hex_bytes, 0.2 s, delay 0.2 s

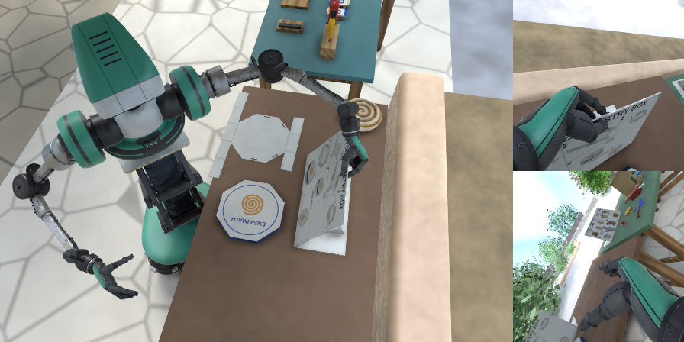R -475 1246 380, 98 -11 15, 17 16 -97, 96, tips 15 -12 123, 21 106 124, 4 106 125, -13 107 122, -28 104 102. L 255 1156 692, -49 62 -61, -87 -35 35, 0, tips 17 -35 124, 27 -49 124, 3 -45 121, -10 -41 62, -21 -40 55. Base. Camera 1405, -4 85 53, 100 5 0

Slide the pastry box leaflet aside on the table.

8008008008008008000008008008008008008008008008008008008008008008008F07558B5800800800FFF80080080080480E7F48008008008007FD7F17FF7F97F4800800800
